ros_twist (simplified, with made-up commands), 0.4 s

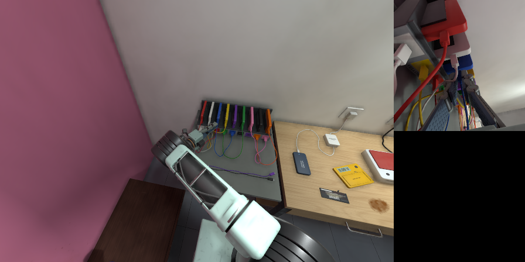R 641 210 87, 84 -54 -1, 1 0 100, 11. Base. Camera -5 154 787, 63 16 -76, 24 -97 0

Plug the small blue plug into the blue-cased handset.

twist: {linear: {x: 0.023, y: 0.006, z: -0.001}, angular: {x: 0.00, y: 0.00, z: 0.04}}
gripper: {position: 0.000}
cmd_vel: {linear: {x: 0.000, y: 0.000}, angular: {z: 0.000}}
